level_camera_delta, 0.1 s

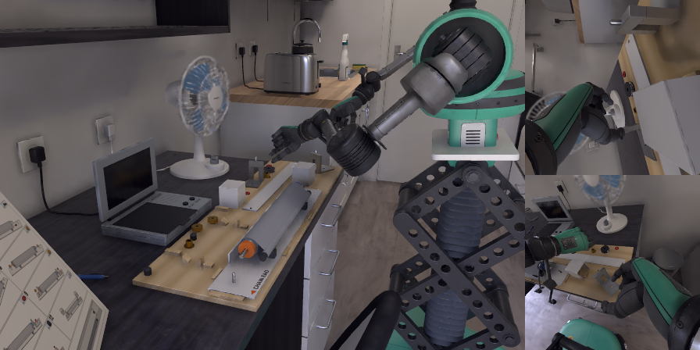R 274 360 1517, -11 71 -69, -93 18 33, 28, tips 15 17 124, 16 77 126, 6 44 74, -10 41 66, -21 39 60. L 37 425 1407, -76 65 -6, 10 3 -99, 35, tips 15 -13 124, 15 -81 125, 6 -43 74, -10 -40 66, -21 -39 59. Base. Camera 511, 0 33 94, 100 0 0

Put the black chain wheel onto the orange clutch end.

R500500500500500500499t500500500m500500500l500500500 L496530539495508509501t500500500i500500500m500500500l500500499 B500500500
